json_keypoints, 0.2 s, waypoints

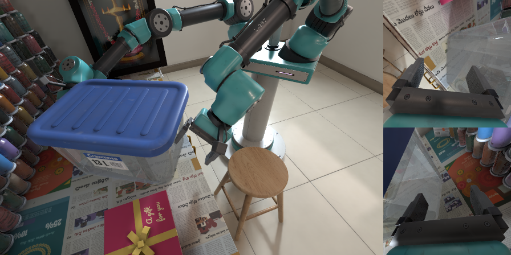R 951 -375 897, 69 55 -47, 53 -83 -19, 91. L 845 36 883, 49 -43 -76, 15 -82 56, 91. Camera 1108 237 1283, -57 -44 -70, -55 83 -8
{"right": {"points": [868.5, -440.8, 953.8, 921.9, -328.9, 908.0, 980.7, -420.6, 886.8]}, "left": {"points": [786.7, 87.8, 974.6, 853.3, -9.1, 914.2, 836.7, 81.6, 852.4]}}

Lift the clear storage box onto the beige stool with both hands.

{"right": {"points": [870.3, -431.3, 952.9, 921.6, -317.5, 907.4, 982.6, -411.2, 884.9]}, "left": {"points": [787.6, 78.2, 974.4, 853.8, -20.2, 914.5, 837.7, 73.4, 851.5]}}
